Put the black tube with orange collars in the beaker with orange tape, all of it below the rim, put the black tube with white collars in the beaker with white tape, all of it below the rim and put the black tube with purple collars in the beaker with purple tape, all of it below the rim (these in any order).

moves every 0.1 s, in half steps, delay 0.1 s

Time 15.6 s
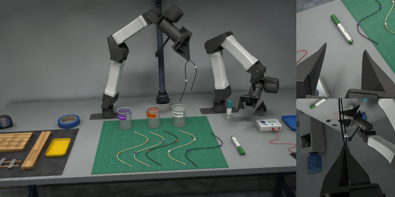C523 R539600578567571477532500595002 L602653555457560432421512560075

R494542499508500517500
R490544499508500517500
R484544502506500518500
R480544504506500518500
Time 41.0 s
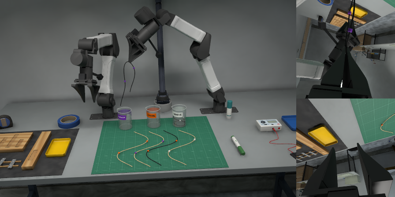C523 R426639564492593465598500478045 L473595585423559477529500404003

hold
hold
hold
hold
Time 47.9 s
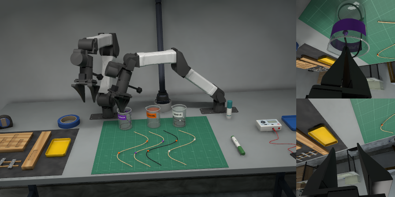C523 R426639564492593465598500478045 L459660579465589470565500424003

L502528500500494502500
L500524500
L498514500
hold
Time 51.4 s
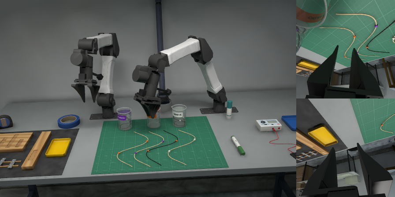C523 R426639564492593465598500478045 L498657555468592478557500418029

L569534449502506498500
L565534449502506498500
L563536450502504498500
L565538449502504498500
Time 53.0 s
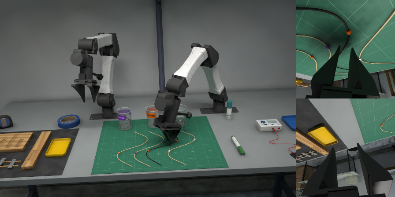C523 R426639564492593465598500478045 L515678537469593481553500415022

L498522500
L498520502
L498520504
hold
L500522502
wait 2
L498522504502500498484
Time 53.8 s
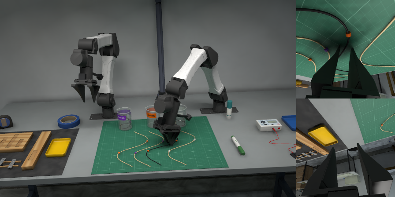C523 R426639564492593465598500478045 L514679536469593481553500415022

hold
hold
L502524500500500498497
hold
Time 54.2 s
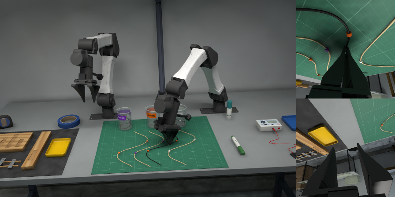C523 R426639564492593465598500478045 L514679536469593480553499415000

L502524502502500498506
hold
hold
hold
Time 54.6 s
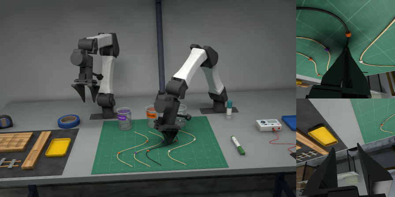C523 R426639564492593465598500478045 L514679537469593480552500415002

hold
L502514504
L503500506500502500500
L503480508500502502500
L501456510498502504500
L501428514495502509500
L499402512493504511500
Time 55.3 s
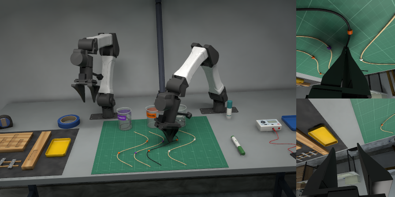C523 R426639564492593465598500478045 L515674538467592481552500414002

L497382512491504515500
L496374517491504515500
L496370520491506515500
L498368520491506515500
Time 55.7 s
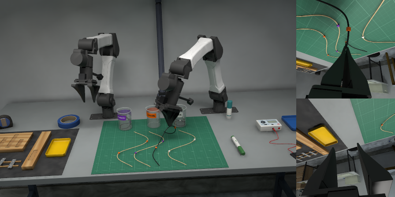C523 R426639564492593465598500478045 L514652541459588477550500413002

L498368520491506515500
L498368524493506515500
L497372528491506515500
L497374534491506515500
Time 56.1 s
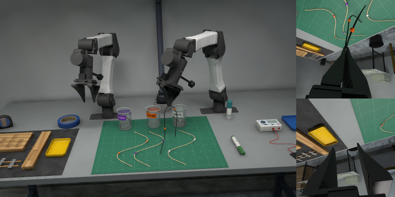C523 R426639564492593465598500478045 L514629544450583474547500412002

L494380545491506515500
L493386555493506515500
L495400569495506513500
L494414581495506511500
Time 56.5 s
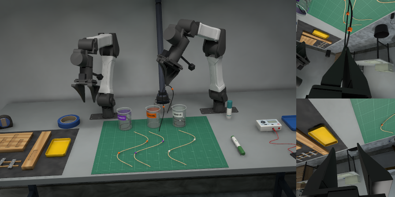C523 R426639564492593465598500478045 L513609553442577472544500410002

L489428595497506508500
L484440606497506506500
L484456604497506506500
L485470596
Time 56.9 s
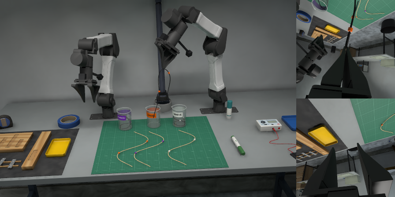C523 R426639564492593465598500478045 L509598571438574473540500408002

L490480583498504502500
L491488571
L493492555500502502500
L496496541
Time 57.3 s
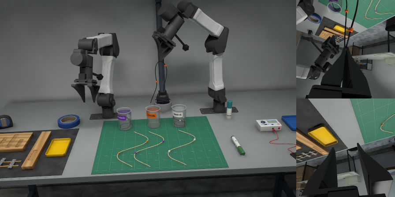C523 R426639564492593465598500478045 L507595585436573474538500407002

L500498524
hold
hold
hold
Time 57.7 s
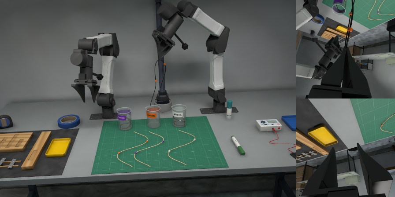C523 R426639564492593465598500478045 L507595588436573474538501407002

hold
hold
hold
hold
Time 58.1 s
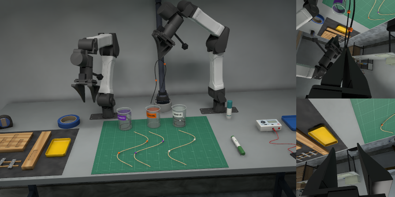C523 R426639564492593465598500478045 L507595588436573475538501407002

hold
hold
hold
hold
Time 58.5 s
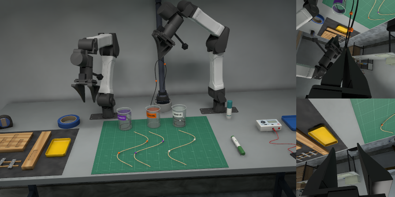C523 R426639564492593465598500478045 L507595588436573475538501407002

hold
hold
hold
hold
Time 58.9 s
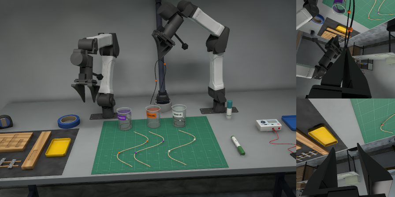C523 R426639564492593465598500478045 L507595588436573475538501407002

hold
hold
hold
hold
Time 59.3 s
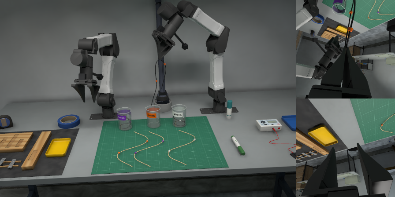C523 R426639564492593465598500478045 L507595588436573475538501407002

hold
hold
hold
hold
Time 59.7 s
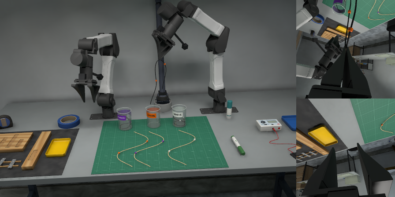C523 R426639564492593465598500478045 L507595588436573475538501407002

hold
hold
hold
hold
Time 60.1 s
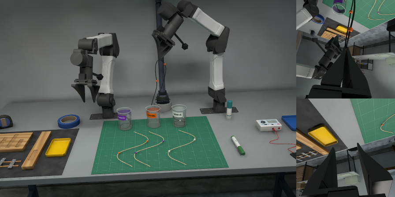C523 R426639564492593465598500478045 L507595588436573475538501407002

hold
hold
hold
hold
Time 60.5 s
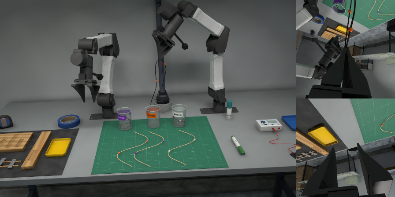C523 R426639564492593465598500478045 L507595588436573475538501407002

hold
hold
hold
hold
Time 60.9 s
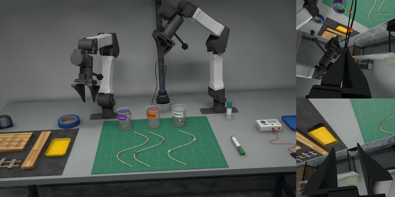C523 R426639564492593465598500478045 L507595588436573475538501407002

hold
hold
hold
hold
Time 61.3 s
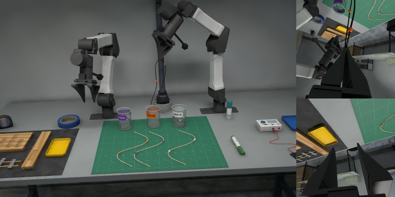C523 R426639564492593465598500478045 L507595588436573475538501407002

hold
hold
hold
hold
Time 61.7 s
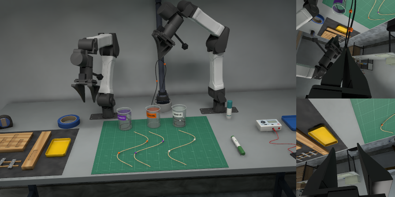C523 R426639564492593465598500478045 L507595588436573475538501407002

hold
hold
hold
hold
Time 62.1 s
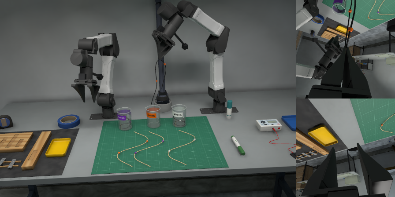C523 R426639564492593465598500478045 L507595588436573475538501407002

hold
L502506498500500498500
L505514493
L505522493501500494500
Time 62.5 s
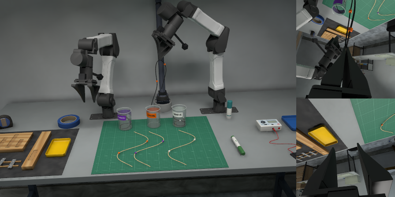C523 R426639564492593465598500478045 L507596587437573475537500407002

L505526491503500492500
L501532492503500490500
L498538496505500485500
L489542495507500485500
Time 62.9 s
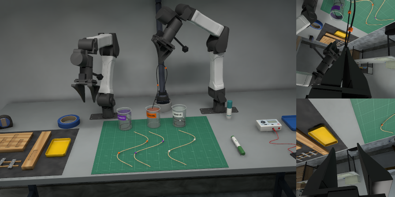C523 R426639564492593465598500478045 L507602587442578477537500407002

L483542490507500485500
L479540490505500487500
L475538490505500489500
L473536489505500491500
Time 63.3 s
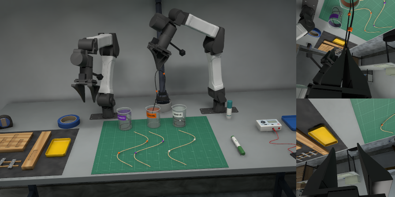C523 R426639564492593465598500478045 L504609585448583479537500407002

L473534489503500492500
L471532487503500492500
L471532487503500492500
L471534489503500492500
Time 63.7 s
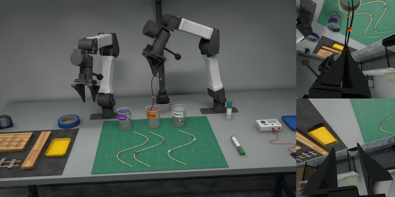C523 R426639564492593465598500478045 L499615583453586481537500407002

L477538490503500492500
L485540491503498492500
L493542493503498492500
L502548498503500492500
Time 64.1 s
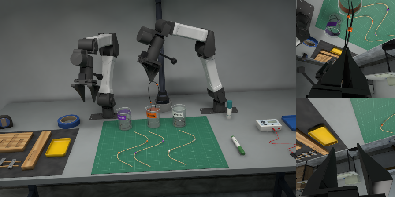C523 R426639564492593465598500478045 L496622582458589483538500407002

L505550506503500492500
L513550507
L517544510
L515542511
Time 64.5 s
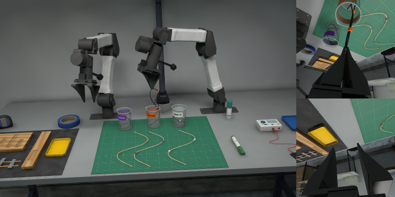C523 R426639564492593465598500478045 L498632583462591485538500407002

L509540507
L500542502
L496544498
L487540491
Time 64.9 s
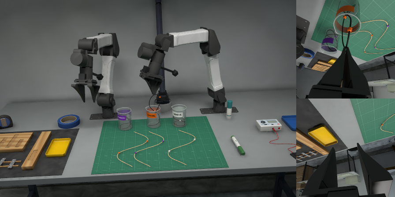C523 R426639564492593465598500478045 L498640583461591484538500407002

L479534488
L481524488
hold
L500508496500500500500
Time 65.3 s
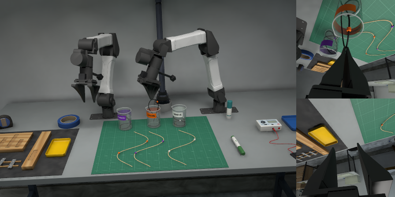C523 R426639564492593465598500478045 L495644582460590484538500407002

hold
hold
hold
L494514501500488500500
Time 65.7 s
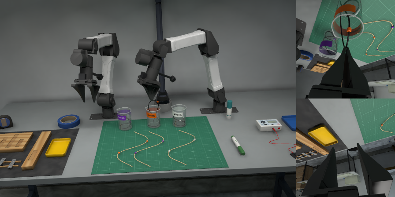C523 R426639564492593465598500478045 L495644582460590484538500407002

L486528501500474500500
L484538502500464500500
L488542505500464500500
L496542504500464500500
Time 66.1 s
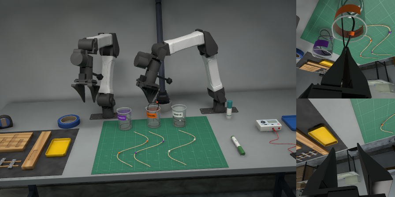C523 R426639564492593465598500478045 L493650582464590477555500416002

L506544499500466498500
L512544497500470498500
L514546497500478498500
L512546497500484500500
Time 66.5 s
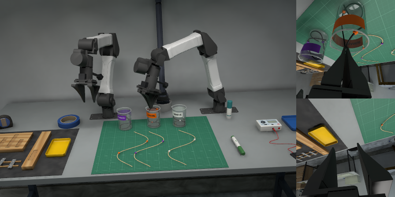C523 R426639564492593465598500478045 L495657581469590470570500429002

L506542499500490500500
L502536498
L498528498
L498520498
